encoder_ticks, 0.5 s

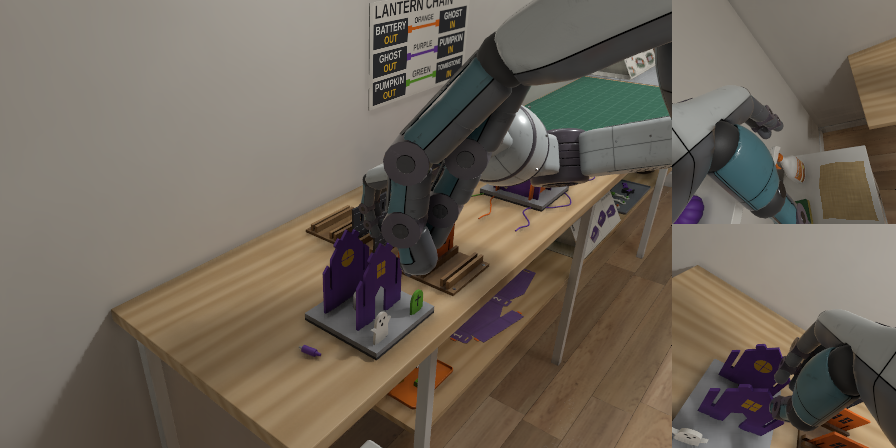R joints 88 24 -59 108 26 -114 80, 751 -36 189, 7 -4 -100, 90 -44 8, 18, tips 22 39 153, 30 77 154, 5 77 154. L joints 43 91 26 110 94 -97 21, 504 546 524, 0 0 -100, -100 0 0, 119, tips 21 14 152, 30 -130 154, 6 -130 154. Torso joints 470. Base. Camera 528 810 667, 31 -83 -47, -94 -34 -2
3046,2322,1373,3280,2339,749,2957,18,22,39,153,30,77,154,5,77,154,2542,3083,2341,3304,3115,941,2287,119,21,14,152,30,-130,154,6,-130,154,470,0,0,2048

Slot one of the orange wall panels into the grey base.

3052,2512,1342,3395,2426,835,2975,18,21,38,153,30,77,154,5,77,154,2542,3080,2340,3304,3112,940,2286,119,21,14,152,30,-130,154,6,-130,154,471,0,0,2048
